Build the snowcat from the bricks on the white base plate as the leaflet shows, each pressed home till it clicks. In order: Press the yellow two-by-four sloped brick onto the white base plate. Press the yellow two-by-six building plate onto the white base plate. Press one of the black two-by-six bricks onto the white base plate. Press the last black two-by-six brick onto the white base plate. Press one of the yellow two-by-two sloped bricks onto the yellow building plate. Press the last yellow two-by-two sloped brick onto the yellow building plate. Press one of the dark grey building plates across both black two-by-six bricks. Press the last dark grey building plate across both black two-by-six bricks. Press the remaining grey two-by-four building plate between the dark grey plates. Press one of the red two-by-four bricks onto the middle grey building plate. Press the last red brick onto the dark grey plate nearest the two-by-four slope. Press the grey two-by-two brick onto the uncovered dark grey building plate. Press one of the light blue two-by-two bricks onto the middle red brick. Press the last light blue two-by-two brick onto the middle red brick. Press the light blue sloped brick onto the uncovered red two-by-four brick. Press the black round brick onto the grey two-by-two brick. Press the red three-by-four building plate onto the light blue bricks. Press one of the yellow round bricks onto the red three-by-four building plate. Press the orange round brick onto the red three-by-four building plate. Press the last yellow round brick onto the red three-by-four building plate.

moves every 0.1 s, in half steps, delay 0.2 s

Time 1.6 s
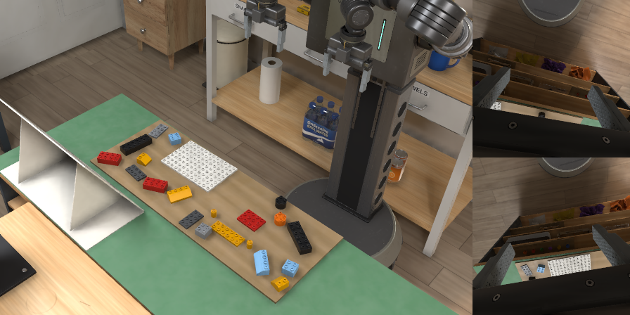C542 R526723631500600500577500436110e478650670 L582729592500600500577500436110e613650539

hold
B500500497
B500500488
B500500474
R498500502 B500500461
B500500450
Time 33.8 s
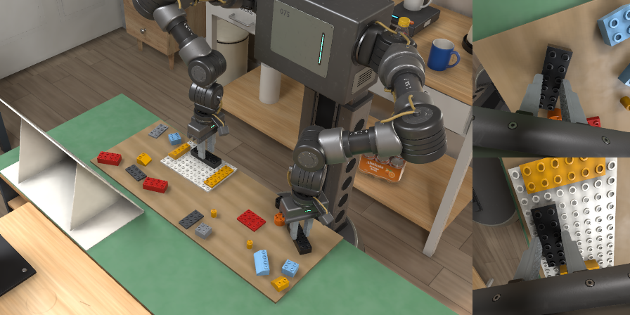C542 R486783573500600500436500423029e452674607 L549785498500600500405500470025e603690487

R472454503500514500500 L484446515500496500500e489462506
R445460508500530498484 L465448533500492500500e467464508
R412472509500548498500 L436462554500488500500e435472512
R390484511500560500500 L417480570500484500500e406484519
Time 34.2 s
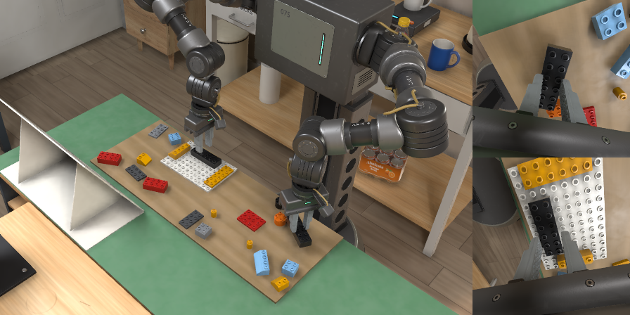C542 R481775574500600500429500430029e449669612 L547776501500600500406500467025e600684488

R384494510500566500500 L408492575500482498500
R386496510500566500500 L410494577500482500500e390484534
R388498510500566500500 L412496578502482500500e392478542
R390498509500568502500 L412496578500482502500e395486547
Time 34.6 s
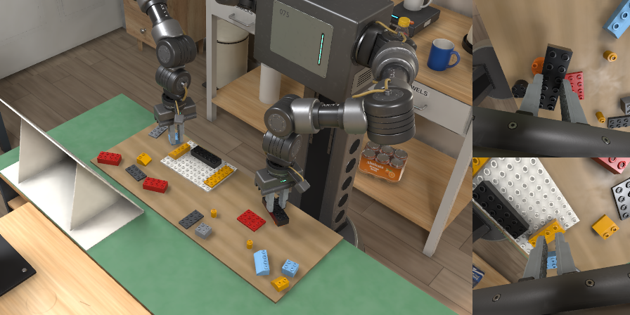C542 R458773576501600500406501467013e439670624 L529774515501600500410500456025e580681493

R400502510500568502500e468532538 L410498577500482502500e399498550
R416504507500566502500e473536531 L408498577500482500500
R438510505500562500500e481532520 L410498575500482500500
R456512504500556502500 L410496577500482502500
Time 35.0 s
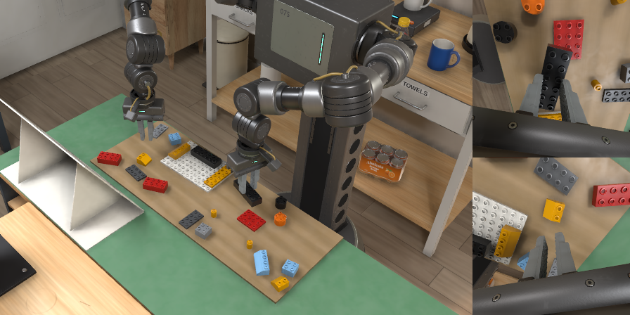C542 R438773577500600500401500514013e433675632 L511773531501600500417500445025e559679504

R476512502500546502500 L412496577500482502500
R488510500498532502500 L412496577500482502500
R496508501500516500500 L412500577500482500500
R498504500500506500500 L412504575500482500500
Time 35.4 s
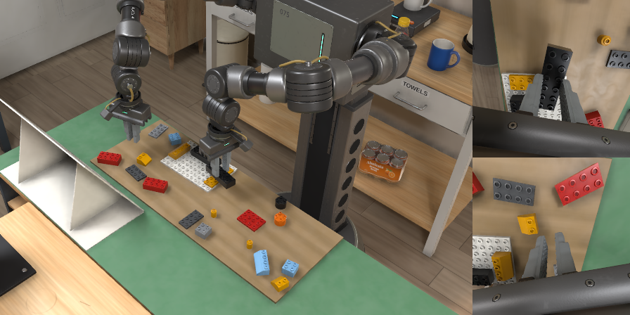C542 R432775578500600500411500546013e431679633 L492772546500600500424500435025e541681517

L424512564500484500500e439516580
L442520551500484502500e455518565
L468532528498488502500
L488538510498492502500
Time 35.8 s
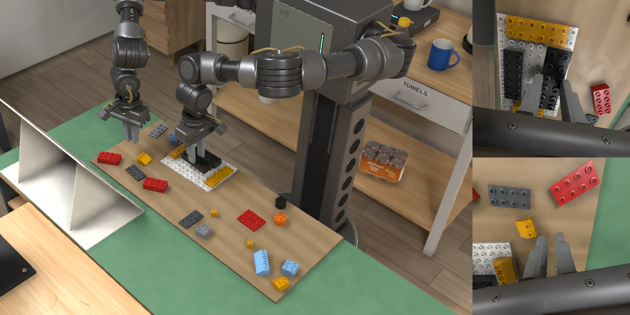C542 R431776578500600500412500548013e431680633 L477775560501600500433501426025e528685534

L498532498500496502500
R500500500 L502522498
hold
hold
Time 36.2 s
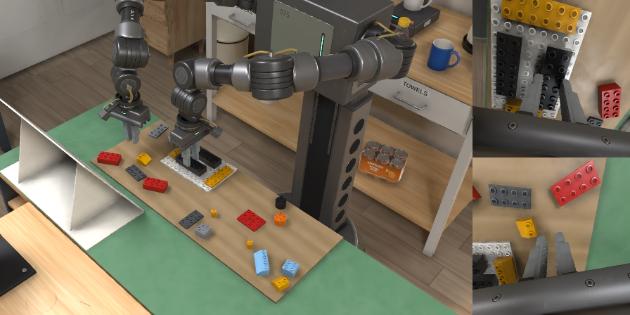C542 R431776578500600500412500548013e431680633 L475781561500600500436500423025e526690536

L500500502
hold
L500500500
hold
hold
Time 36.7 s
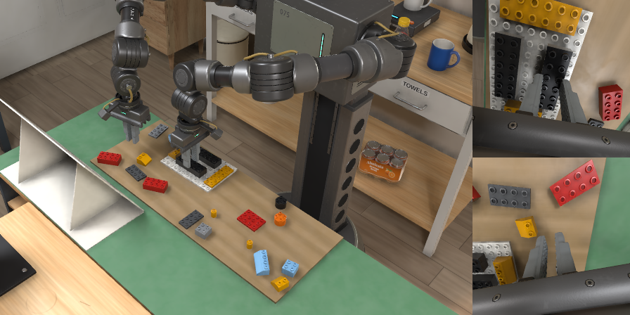C542 R431776578500600500412500548013e431680633 L475781561500600500436500423025e526690536

L500502500
L500506500500498500500
L500508500
L500508500
L500510500
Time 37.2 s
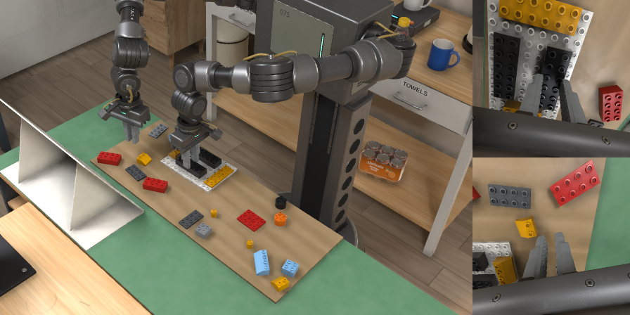C542 R431776578500600500412500548013e431680633 L475782561500600500436500423025e526691536

L500512502
hold
hold
L500508500
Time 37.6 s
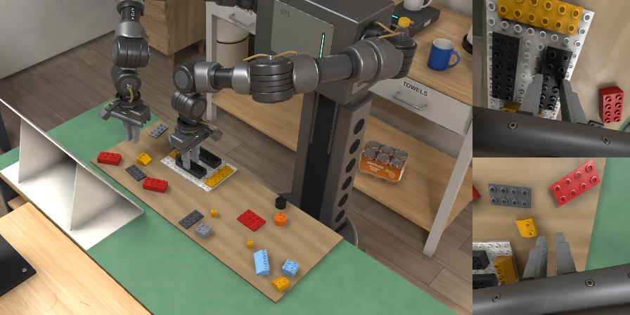C542 R432776578500600500412500548013e431680633 L475783561500600500436500423025e526691536

L502504502
hold
L503502504
L502504502
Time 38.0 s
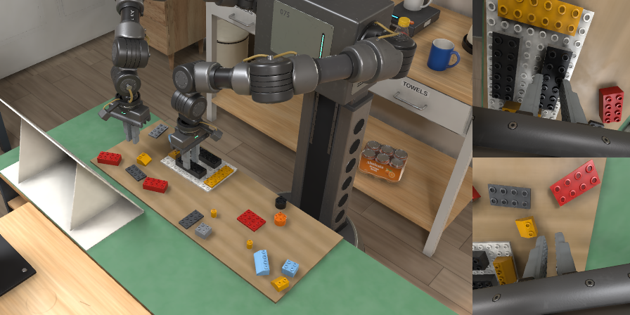C542 R431776578500600500412500548013e431680633 L475783561500600500436500423025e526691536

hold
L500508500
L500510500
L500512500
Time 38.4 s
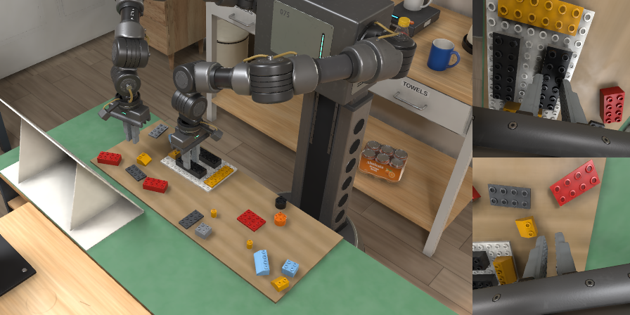C542 R431776578500600500412500548013e431680633 L475783561500600500436500423025e526691536

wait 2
L500518500
L502526500
L502532500
L500538500
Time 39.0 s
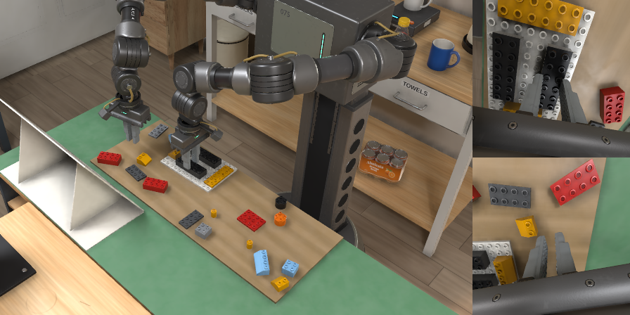C542 R432776578500600500412500548013e431680633 L475783561499600500436499423025e526691536

L500540500
L500532500
L502516500
L502502500
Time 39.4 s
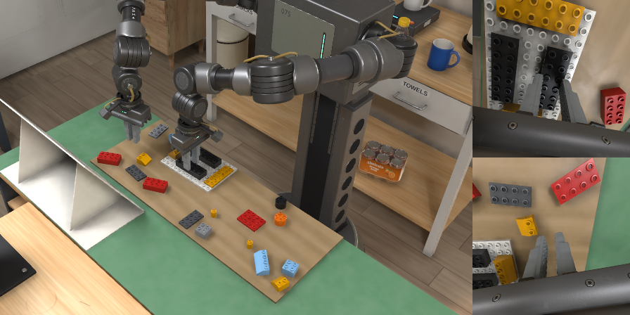C542 R432776578500600500412500548013e431680633 L475784561499600500436499423025e526692536

L502498500
hold
hold
hold
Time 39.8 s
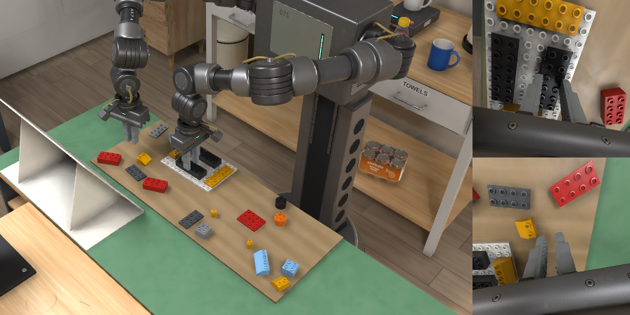C542 R431776578500600500412500548013e431680633 L475784561500600500436500423025e526692535

hold
L498500500500500500510
L500500500500500500504
R502500500 L500498500
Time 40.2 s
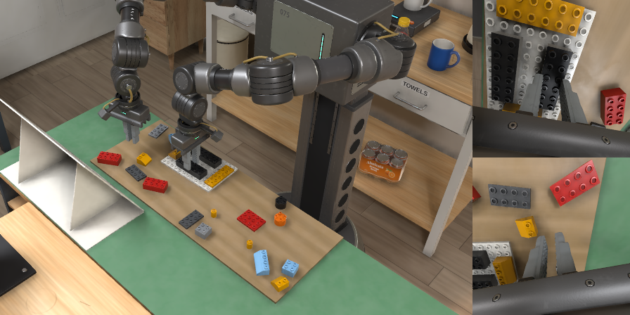C542 R431776578500600500412500548013e431680633 L475784561500600500436500423030e526692536

R512502490 L500482500
R522506478 L502464498
R528512473 L514456477500494500500
R528516475 L532462450500486500484e533462456
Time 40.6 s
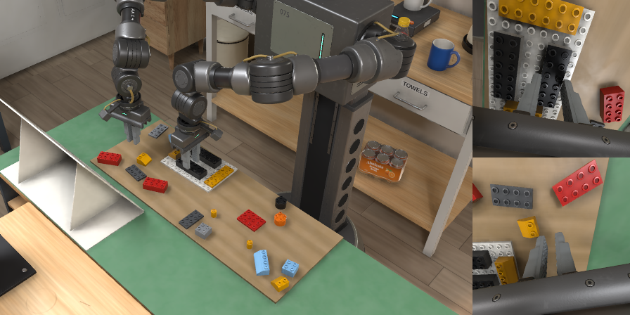C542 R433776576500600500412500548013e432680631 L475780561500600500436500423029e526689535

R521516480 L547474423500476500500e548464437
R514512487 L556488405500470500500
R505506495 L561498400500468500500
L561500398500466500500
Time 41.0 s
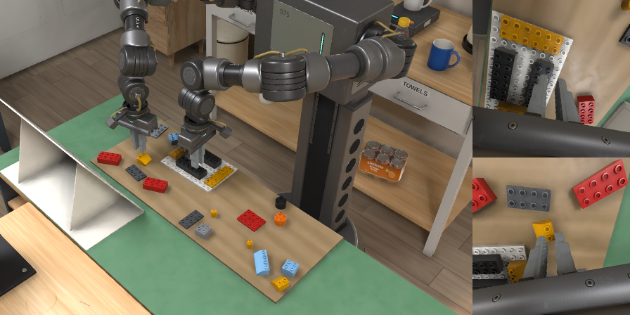C542 R437779572500600500412500548013e434682627 L483774548500600500448500415013e535683524

L563502399502466498500
L563502397500466498500e571484441
L561502400500466500500e570478449
L561500398500466500500e569486453
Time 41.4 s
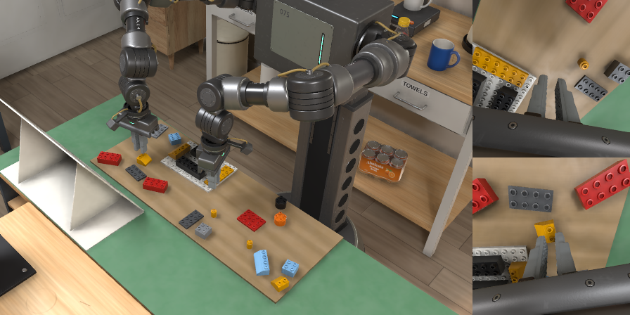C542 R438780572500600500412500548013e434683627 L496775527500600500469500405013e550683509

L563502399500466500500e573500453
L561502398500466500500
L561502398500466500500
L561500398500466498500
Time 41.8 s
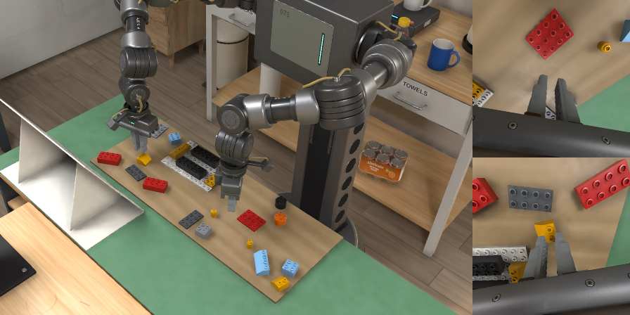C542 R438780572500600500412500548013e434683627 L508775507500600500493500400013e564682499

L561500400500466498500
L563502399500466500500e557506476
L561504400498466500500e551504481
L561502400498466500500e544506484
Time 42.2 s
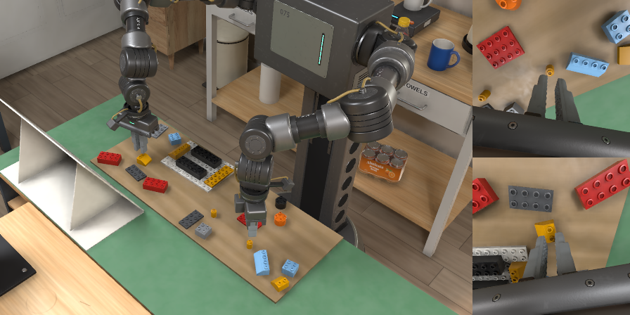C542 R438780572500600500412500548013e434683627 L521775486500600501517501401013e577683494

L554504413500466500500e532512488
L544508425500466500500e523512492
L535512443500468500500
L525514459498470498500
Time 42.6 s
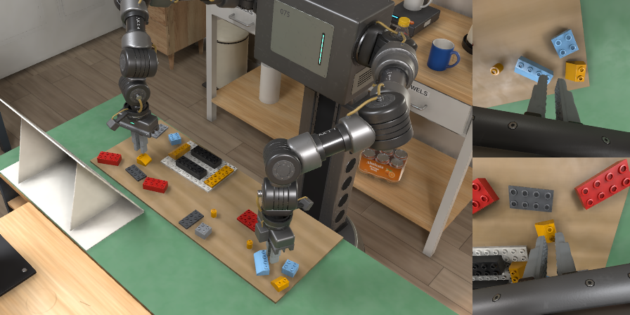C542 R438780572500600500412500548013e434683627 L532776468500600501540501408013e584685491

R500500500 L516514475498476498500
L508514486498484500500
L501508496500492500500
L500504500500496500500
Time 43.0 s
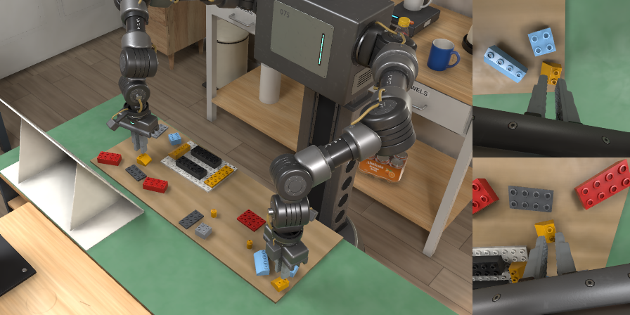C542 R438780572500600500412500548013e434683627 L536779462500600500555500416013e586688490

hold
hold
hold
R500514500
R500528500
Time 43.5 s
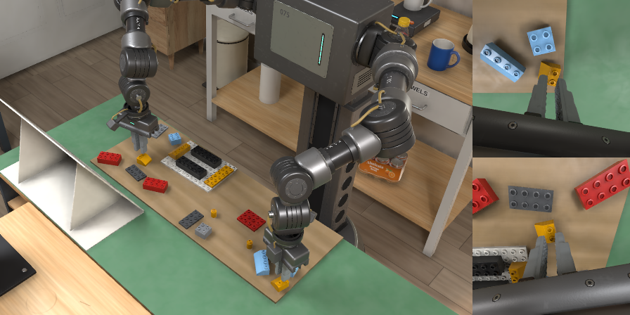C542 R438780572500600500412500548013e434683627 L536780462500600500556500417013e585689490

R500532500
R500522500
R502510500
hold
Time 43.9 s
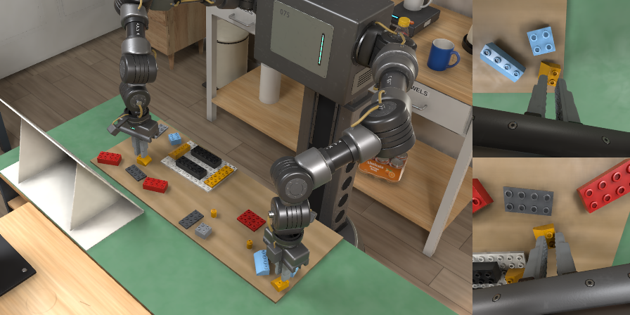C542 R437785572500600500412500548013e434686626 L535780462500600500556500417013e585689490

R502500500500500500487
hold
hold
hold
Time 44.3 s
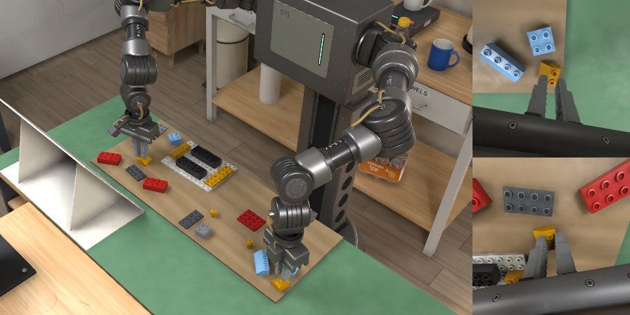C542 R438785572500600500412500548013e434687626 L536780462500600500556500417013e585689490

hold
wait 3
R500480502
R504458499
R525444490500502500500
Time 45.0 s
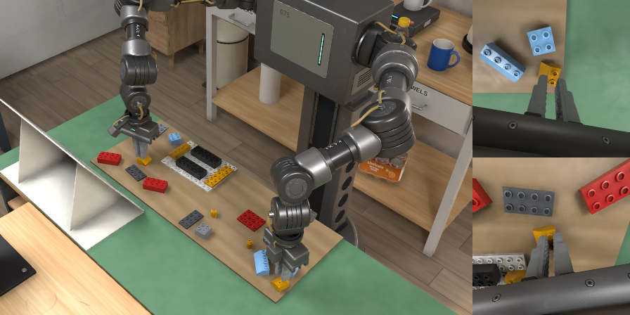C542 R438784572500600500412500548009e434686626 L535780462500600500556500417013e585689490

R551448479500504500500
R583462465500508500500e531470460
R603478453500510500500e542482442
R617490449500510500500
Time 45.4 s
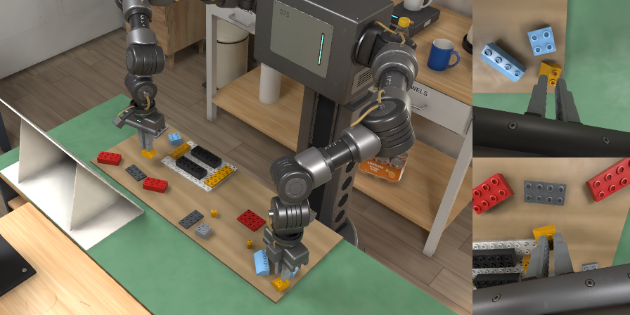C542 R447774568500600500414500551009e437679623 L535779462500600500556500417013e585689490

R617494449500510500500
R617496451500512500500
R615498451500512498500
R600506458500510498500
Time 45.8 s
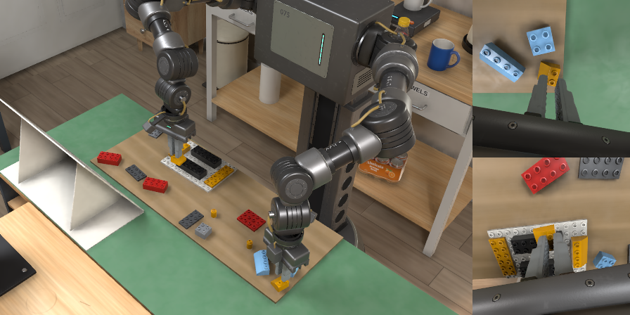C542 R471773557499600500418500557009e448679609 L536780462500600500556500417013e585689490

R581512465500510500500
R555522476500508500500
R528530487500506500500
R509530496
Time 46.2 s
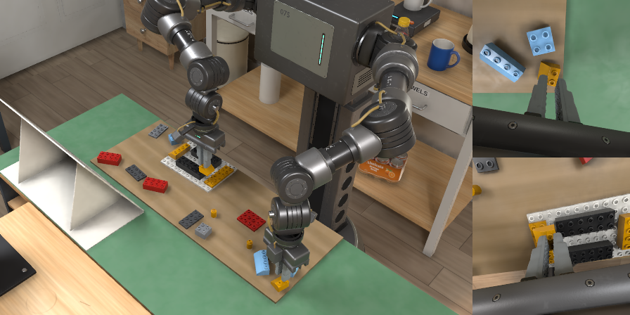C542 R488775550500600500422500563009e458683598 L536780462500600500556500417013e585689490

R500522500
R500512502
hold
hold
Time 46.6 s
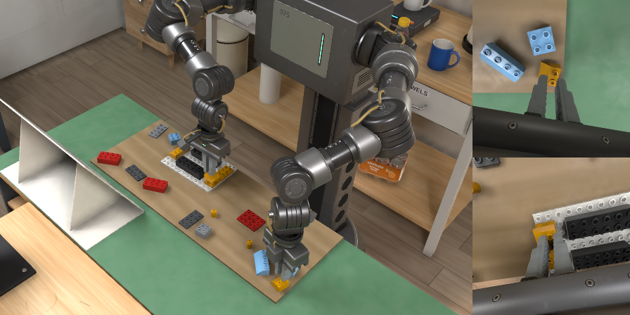C542 R489780550500600500423500564009e459686597 L535780462500600500556500417013e585689490

hold
hold
R498500498
R496502499
R498506500
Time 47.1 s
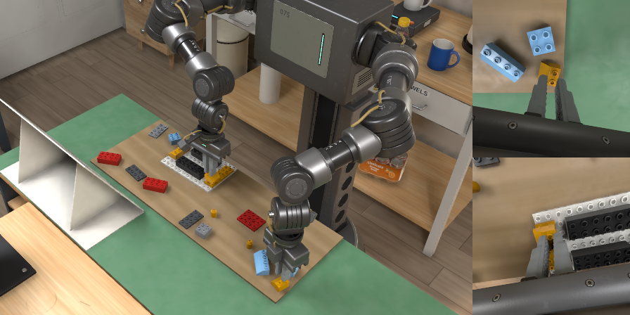C542 R489780550500600500423500564009e459686597 L535780462500600500556500417013e585689490

hold
R500506500
R500506500
R500510500
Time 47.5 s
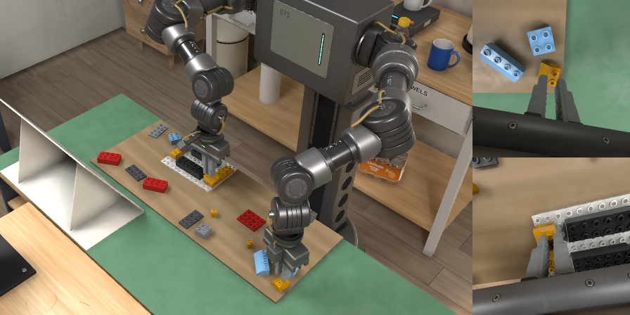C542 R489781549500600500423500564009e459687597 L536780462500600500556500417013e585689490

R500510500
R500510500
hold
hold
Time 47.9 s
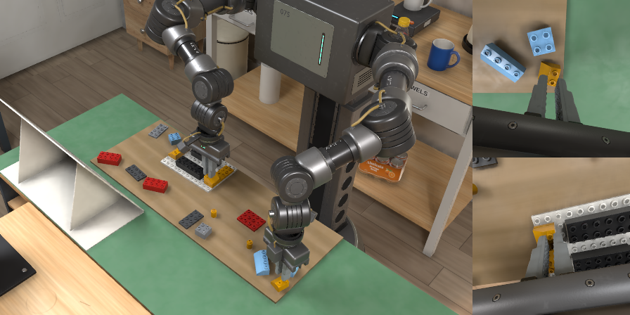C542 R489781549500600500423500564009e459688597 L536779462500600500556500417013e585689490

hold
hold
R500514500
R500518500
R500518500
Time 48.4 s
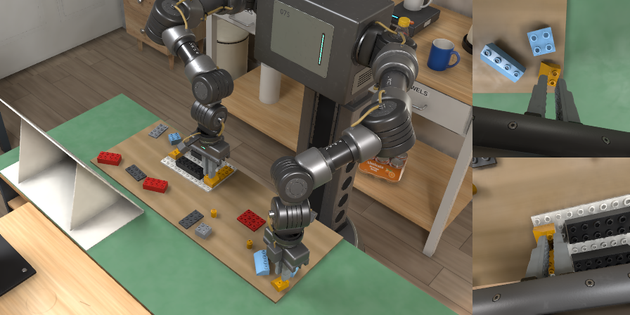C542 R489782549500600500423500564009e459688597 L536780462500600500556500417013e585689490

R500518500502500502500
hold
R500518500503500504500
hold
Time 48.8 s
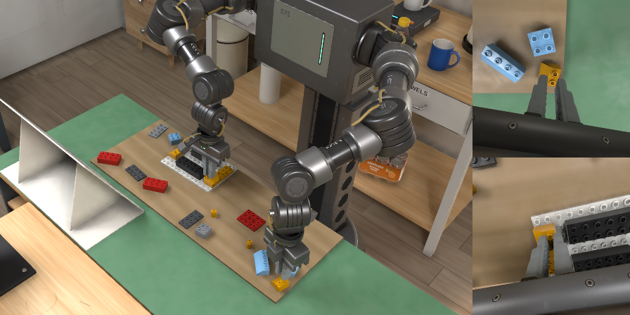C542 R489782549499600500423499564009e460688596 L536779462500600500556500417013e585689490

R500516500
R500508500500500498500
R500500500497500496500
R500498500
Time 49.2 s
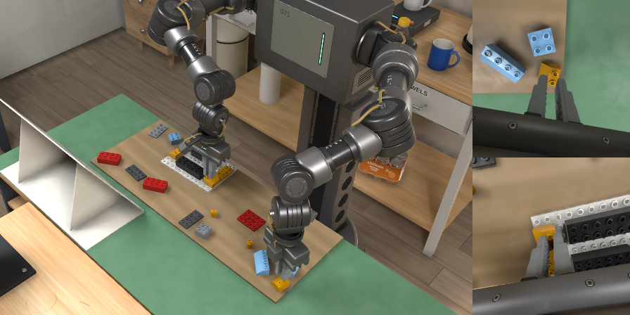C542 R489782549499600501423498564009e460688596 L536779462500600500556500417013e585689490

hold
hold
hold
hold
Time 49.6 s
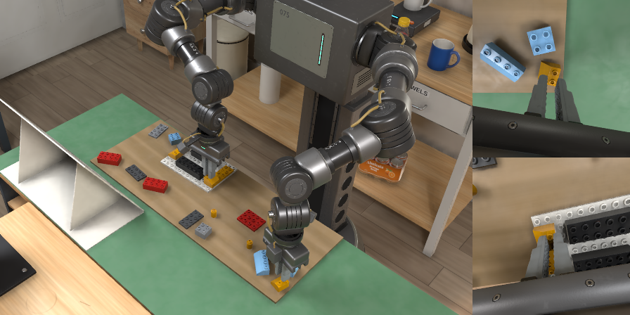C542 R489782549500600500423500564009e459688597 L536780462500600500556500417013e585689490

R500500500500500500510 L501506496
R500500502500500500504 L503512493
L503518495
L502520498
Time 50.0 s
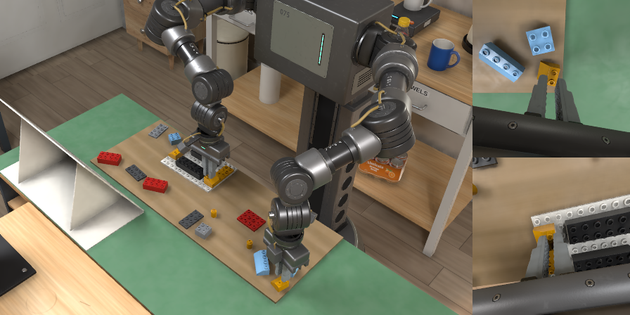C542 R489782549500600500423500564014e459688597 L536781461500600500556500417013e585689490

L500520500
L500518500
R500498500 L500510500
R500496500
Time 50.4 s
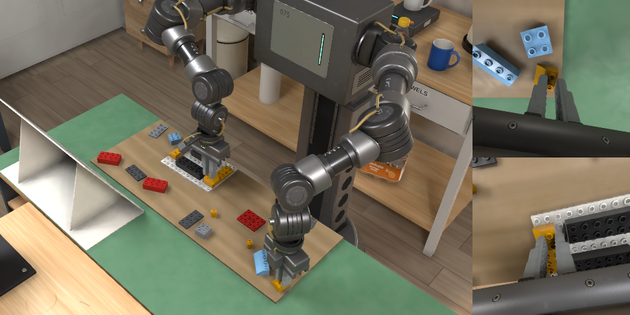C542 R489782550500600500423500564013e459688597 L536785461500600500556500417013e585692490

hold
L500500502
L500500502500500500487
hold
L500500500
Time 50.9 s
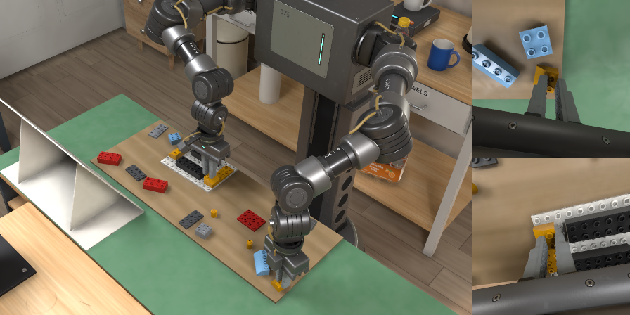C542 R489781550500600500423500564013e459688597 L536785461500600500556500417013e585692490

hold
hold
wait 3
R500480500 L500480500
R494462501500496500500 L499458504500502500500
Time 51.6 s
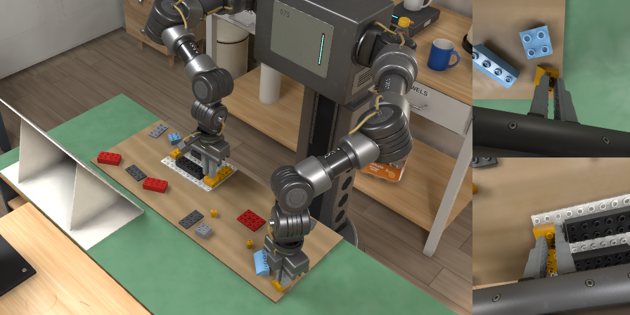C542 R489781550500600500423500564013e459688597 L536785461500600500556500417009e585692490

R470456505500484500500e491458516 L490444526500520500500
R441466512500470500516 L481448554500540500500
R413482515500452500500 L468464585500564500500
R393498517500438500500 L460482607500582500500e488462510
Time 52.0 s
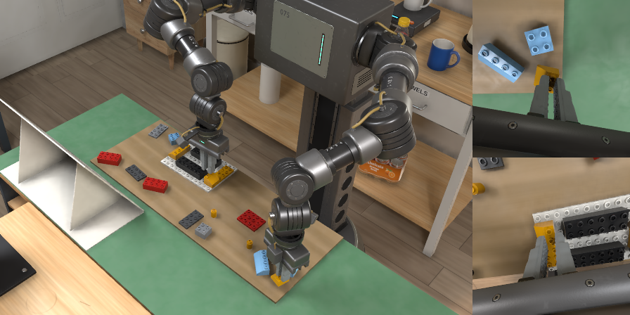C542 R485775550500600500419500558013e457681600 L535777464500600500549500413009e586686490

R383508517500430500500 L455492622500592500500e472468513
R385512518500430500500 L457496621502594500500e460472517
R388512520500430500500 L457496621502592500500e454482518
R392512519500430500500 L458498619502592500500e443484524
